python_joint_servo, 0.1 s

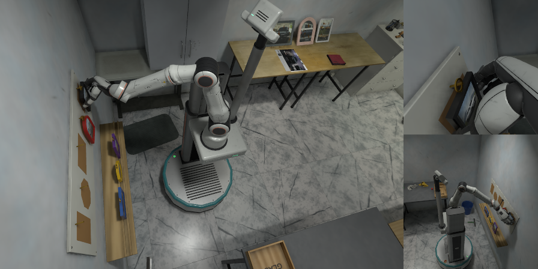R joints 111 13 109 98 -26 -8, -255 -663 443, -3 -77 -64, -100 4 0, 109, tips 21 4 178, 30 134 178, 6 135 178, -18 129 173, -39 131 153. Torso joints 558. Base. Camera 642 -406 1419, -46 25 -85, 29 95 12
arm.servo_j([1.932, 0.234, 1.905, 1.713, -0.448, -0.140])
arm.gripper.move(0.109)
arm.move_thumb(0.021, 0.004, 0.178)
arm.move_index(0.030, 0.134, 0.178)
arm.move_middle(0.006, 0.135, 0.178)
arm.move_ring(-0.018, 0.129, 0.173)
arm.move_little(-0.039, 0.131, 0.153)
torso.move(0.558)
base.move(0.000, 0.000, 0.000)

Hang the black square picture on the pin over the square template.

arm.servo_j([1.929, 0.250, 1.899, 1.683, -0.452, -0.104])
arm.gripper.move(0.094)
arm.move_thumb(0.023, 0.041, 0.175)
arm.move_index(0.029, 0.110, 0.179)
arm.move_middle(0.006, 0.122, 0.178)
arm.move_ring(-0.018, 0.128, 0.173)
arm.move_little(-0.039, 0.131, 0.154)
